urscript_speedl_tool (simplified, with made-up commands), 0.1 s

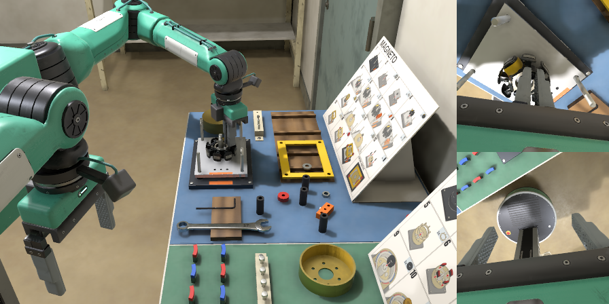R -203 446 427, 0 100 0, -31 0 -95, 110. L -11 665 1026, 0 100 0, 50 0 -87, 6. Base. Camera 731, -1 57 82, 100 2 0

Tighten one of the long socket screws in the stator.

right: speedl(in_tool([0.000, 0.000, 0.000, 0.00, 0.00, 0.00]), a=5)
right: rq_move(0)
left: speedl(in_tool([0.004, 0.008, 0.008, -0.05, 0.00, 2.21]), a=5)
left: rq_move(255)
set_base([0.000, 0.000, 0.00])
